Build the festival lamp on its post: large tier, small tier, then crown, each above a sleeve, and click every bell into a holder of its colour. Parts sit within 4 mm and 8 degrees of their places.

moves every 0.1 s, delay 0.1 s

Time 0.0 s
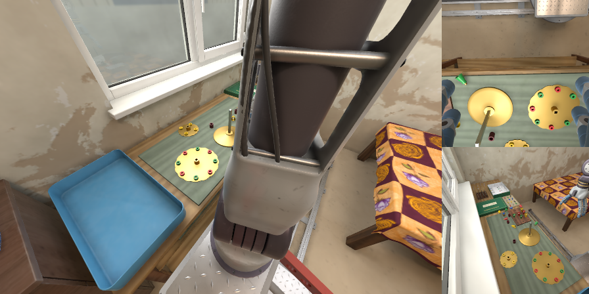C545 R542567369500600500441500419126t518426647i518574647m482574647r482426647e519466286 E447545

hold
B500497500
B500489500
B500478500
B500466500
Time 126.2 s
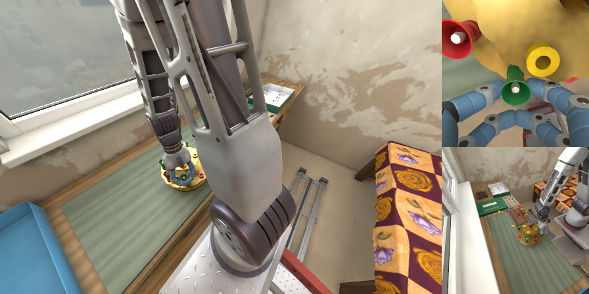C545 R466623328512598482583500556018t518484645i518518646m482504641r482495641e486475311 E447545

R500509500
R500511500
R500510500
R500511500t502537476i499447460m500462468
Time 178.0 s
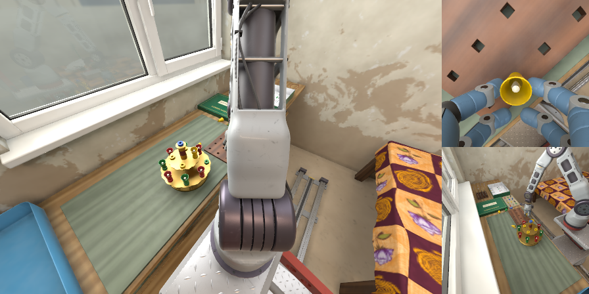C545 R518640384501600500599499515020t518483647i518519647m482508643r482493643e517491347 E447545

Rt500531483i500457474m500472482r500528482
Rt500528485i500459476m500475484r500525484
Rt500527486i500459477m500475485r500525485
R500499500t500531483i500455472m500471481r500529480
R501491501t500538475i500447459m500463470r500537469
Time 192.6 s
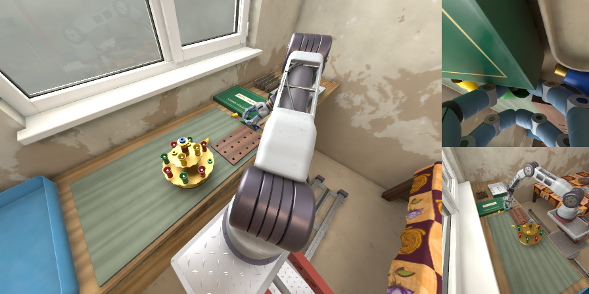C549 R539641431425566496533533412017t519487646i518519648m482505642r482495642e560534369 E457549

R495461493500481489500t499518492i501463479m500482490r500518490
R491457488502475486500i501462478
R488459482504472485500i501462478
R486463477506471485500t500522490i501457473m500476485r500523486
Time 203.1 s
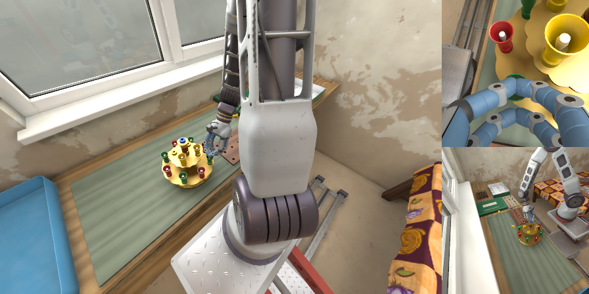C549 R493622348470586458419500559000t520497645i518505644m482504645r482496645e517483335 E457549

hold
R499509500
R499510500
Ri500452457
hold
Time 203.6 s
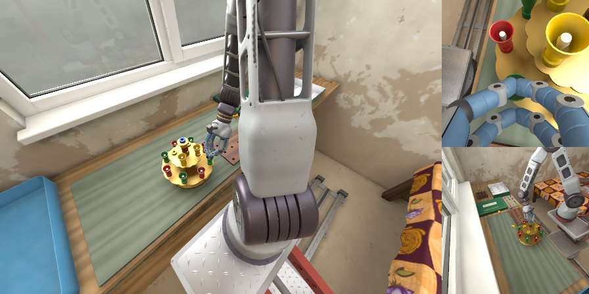C549 R493622348470586458419500559000t520497645i518505644m482504645r482496645e517483336 E457549

hold
R499497500
R499483501503500498500t498536472i500453458m500454456r500546457
R498465506505497496500t499525482i500464473m500465472r500535472
R496456515508494495500t499500497i500493494m500494494r500506494
R493470533511492493500t500480501i500517501m500518501r500482501
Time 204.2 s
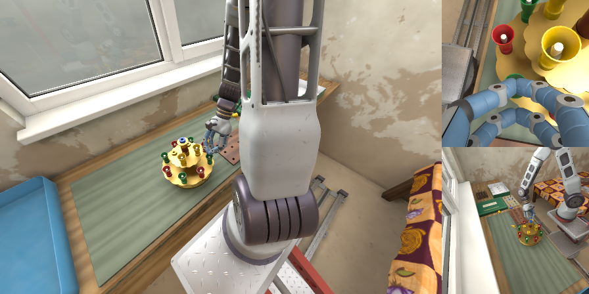C549 R492613350474589462418500557000t519496645i518505645m482504645r482495645e517475323 E457549

R490492549513491492500t500479502i500521502m500521502r500479502
R488514556514489492500t500483502m500519503r500481503
R489526554515489492500i500511502
R489534551516489492500
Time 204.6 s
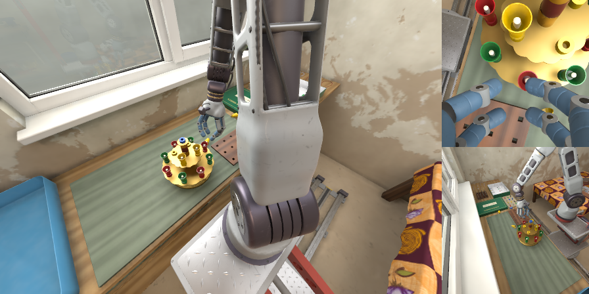C549 R489611369488596476411500545032t519476647i518523646m482523647r482477646e510479328 E457549

R490537548516489493500
R491539542515490495500
R493540534512492496500
R495533521509495498500
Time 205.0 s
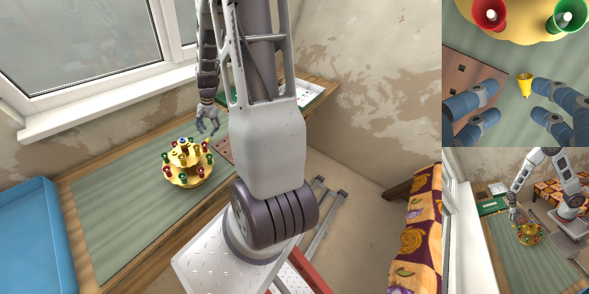C549 R485626388498600495405500532034t519475647i518525647m482525647r482475646e503489340 E457549

R498525510506497499500
R500513502
hold
hold
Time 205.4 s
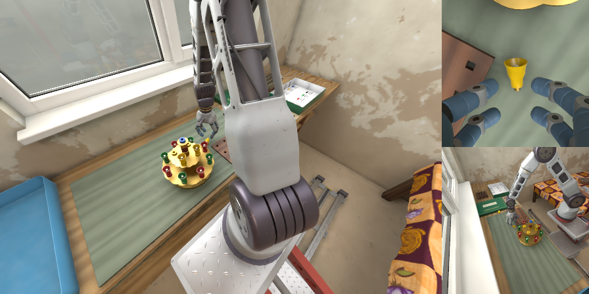C549 R484635393500600502404499528034t519475647i518525647m482525647r482475646e500492344 E457549

hold
R499504498499499500500
R498509496499498500500
R497517496499498500500
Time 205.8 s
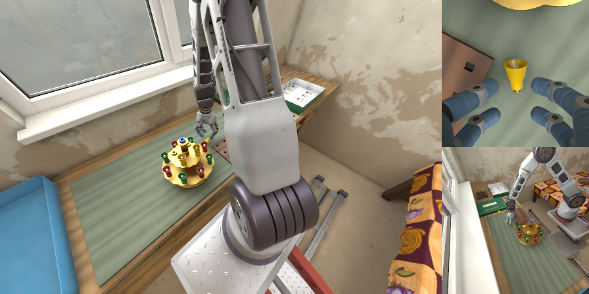C549 R483637392500600501404500527034t519475647i518525647m482525647r482475646e500493344 E457549

R498521497499498500500t500502500i500498500m500498500r500501500
R499519499t500505500i500494500m500494500r500505500
R500512499t500509500i500491500m500491500r500508500
R500506500t500505500i500495500m500495500r500510500
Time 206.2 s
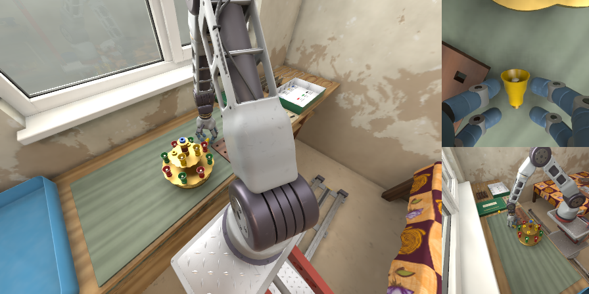C549 R483644391500600500403500525025t519479647i518521647m482521647r482478647e498498349 E457549

Rt500505500i500494500m500494500r500505500
R500501500t500501500i500498500m500499500
Rt500517493i500476490m500477490r500520491
Rt500531483i500458474m500460475r500539476
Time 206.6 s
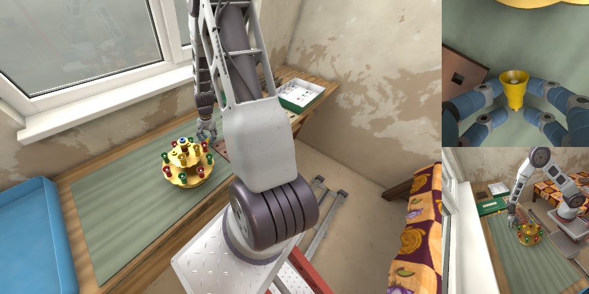C549 R483644391500600500403500525021t519481647i518518647m482514646r482486646e498498349 E457549

Rt500538476i500451463m500455465r500544466
Rt500535479i500454467m500467475r500533475
Rt500533481i500454469m500469478r500531478
Rt500532482i500455470m500470479r500530479
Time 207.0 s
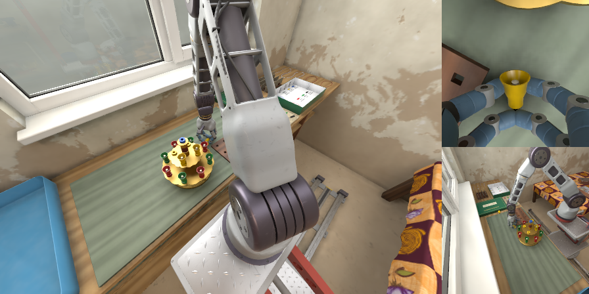C549 R483644391500600500403500525018t519483646i518517646m482504641r482495641e498498349 E457549

hold
R500499500t500536478i500450464m500466474r500534474
R500493501500498500500t500539475i500448459m500463470r500537470
R501485504500494500500i500447457m500462468r500538468
R504479514501486500500t499539474
R508480524502477500500
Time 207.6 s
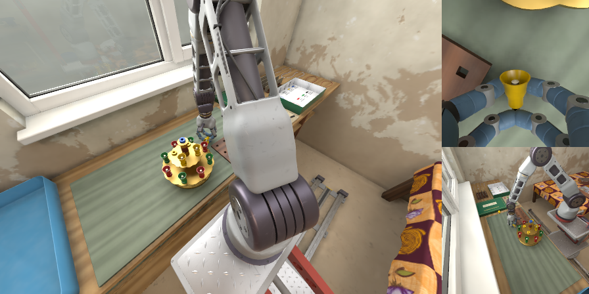C549 R483639393500600501401500516018t519484646i518517646m482504641r482495641e500495347 E457549

R512493532500473500500
R514507534499473499500
R511514528498480499500
R508511519499487499500
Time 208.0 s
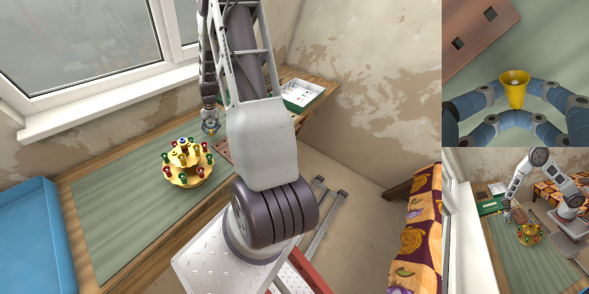C549 R488639406500600500402500481018t518484646i518517646m482504641r482495641e503500352 E457549

R504509510500494500500
R502509503
R500506500
hold
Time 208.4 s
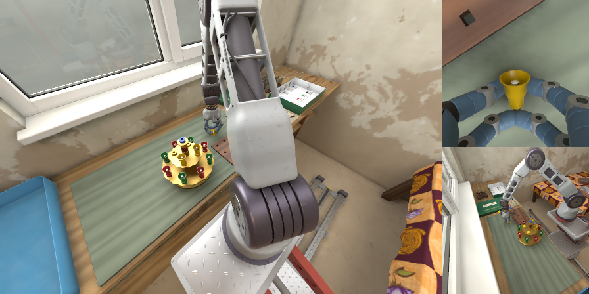C549 R489643408500600500403500476018t518484646i518517646m482504641r482495641e503503355 E457549

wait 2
R500501499
R500503499
R500505499
R500506499
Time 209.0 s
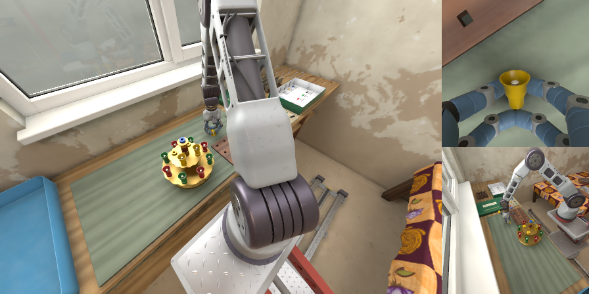C549 R489644408500600500403500476018t518484646i518517646m482504641r482495641e503504356 E457549

R500506499
R500500500
hold
hold
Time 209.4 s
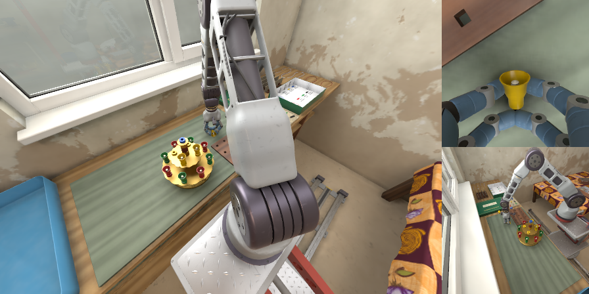C549 R489644408500600500403500476018t518484645i518517646m482504641r482495641e503504356 E457549

hold
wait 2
R499499499t501529484i499458473m500471480r500529480
Rt500509497i500486495m500490496r500510496
Rt500499500i500500501m500499500r500501500
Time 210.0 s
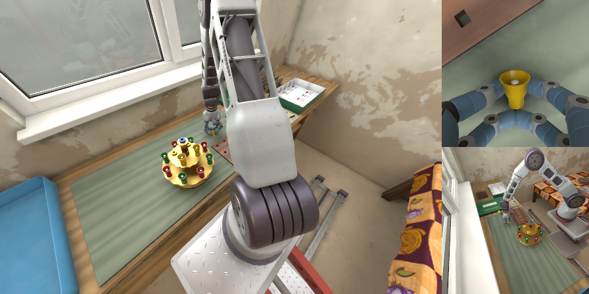C549 R489644408500600500403500476018t518483646i518518646m482504641r482495641e503504356 E457549

Rm500500499r500500499
Rt500499500i500500499m500500499r500500499
Ri500500499m500500499
Rt500498500i500502499m500502500r500498500
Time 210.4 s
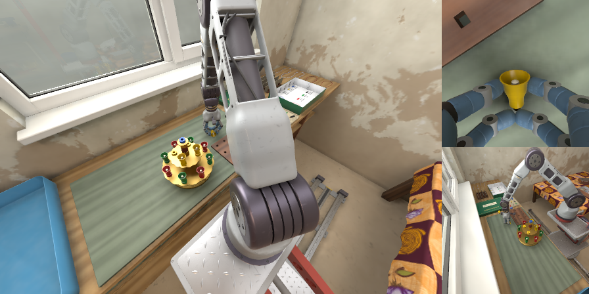C549 R489644408500600500403500476023t518481646i518520647m482506642r482492642e503504355 E457549

Rt500493500i500506499m500511502r500489502
Rt500491500i500506500m500515504r500486504
Rt500494500i500504500m500515504r500486503
Rt501499500m500510503r500491502
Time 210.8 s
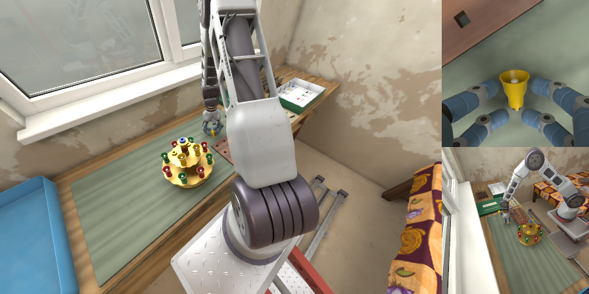C549 R489644408500600500403500476037t518473646i518525646m482519645r482480645e503504355 E457549

R500499500m500506501r500495501
R500493500m500503501r500497501
R501486500502500501500m500502501
R501481498511500503500
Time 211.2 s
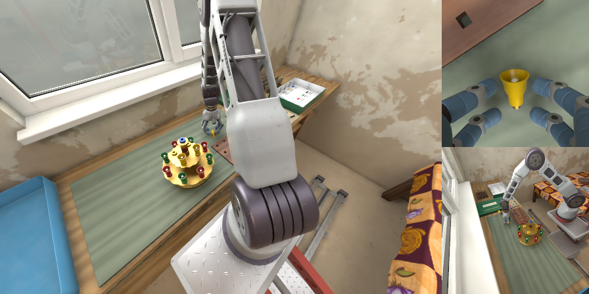C549 R489641408500600501403500476036t519474646i518525646m482525646r482475646e503502354 E457549

R501480496522500506500
R501480492530501508500
R503481491534501509500
R503488487533500508500
